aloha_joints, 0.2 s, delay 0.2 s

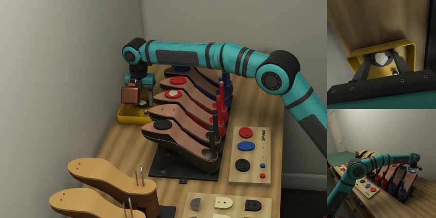R joints 11 35 62 0 82 -109, 977 -179 24, 0 0 -100, -99 -13 0, 58. Base. Camera 216 1468 1174, 32 -77 -55, -94 -33 -8
[0.193, 0.615, 1.084, 0.000, 1.438, -1.894, 0.53, 0.000, 0.000, 0.000]

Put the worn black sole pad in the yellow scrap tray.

[0.193, 0.614, 1.083, 0.000, 1.440, -1.894, 0.62, 0.000, 0.000, 0.000]
